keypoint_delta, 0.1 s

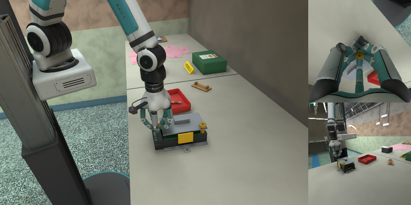R -24 443 560, 0 100 -1, 14 1 99, 20, tips 0 -19 146, 18 -5 146, 11 14 145, -10 14 146, -18 -6 146. Base. Camera 555, -5 52 85, 100 9 0

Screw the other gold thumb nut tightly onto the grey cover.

R505489529514499518487499487t500509496i485503492m492490493r508489493l513504493 B500500500
